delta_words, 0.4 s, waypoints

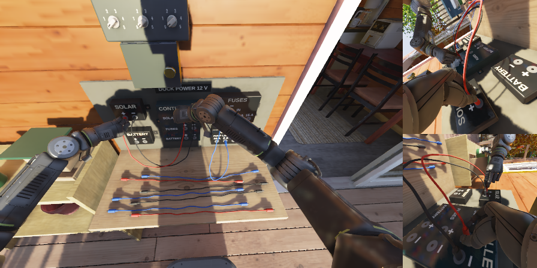R -75 400 476, -4 72 70, -100 0 -5, 12, tips 12 22 105, 13 57 105, 5 37 62, -9 34 56, -18 32 50. L -314 393 446, -5 23 97, -100 -1 -5, 0, tips 13 -34 105, 18 -44 105, 3 -48 105, -8 -35 54, -18 -33 49. Base. Camera 654, 0 71 70, 100 0 0

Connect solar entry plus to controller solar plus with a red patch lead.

R left 1 down 2 away 2 tipaway 0 close 1t500500500i500500500m500500500r500500500l500500499 L left 3 down 2 away 12 tipaway 0t496499499i499501499m501506497r500500500l500500500 B500500500
